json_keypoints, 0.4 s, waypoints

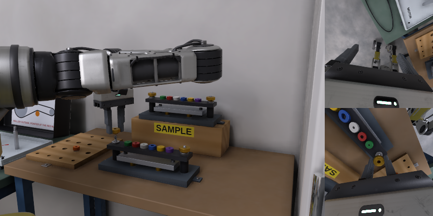R 246 -349 100, 1 0 -100, -32 95 0, 29. L 367 168 244, 0 0 -100, 0 -100 0, 110. Base. Camera -610 -180 347, 92 -35 -21, -35 -94 0
{"right": {"points": [244.9, -349.3, 220.4, 253.6, -372.6, 100.5, 237.7, -326.2, 100.4]}, "left": {"points": [367.1, 168.3, 363.9, 367.2, 103.1, 244.0, 367.0, 233.1, 243.8]}, "base": [0.0, 0.0, 0.000]}

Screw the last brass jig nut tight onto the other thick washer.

{"right": {"points": [244.8, -349.5, 217.8, 248.5, -359.2, 97.8, 241.8, -339.8, 97.8]}, "left": {"points": [367.3, 168.2, 364.1, 367.4, 103.1, 244.2, 367.3, 233.1, 244.0]}, "base": [0.0, -0.1, 0.000]}
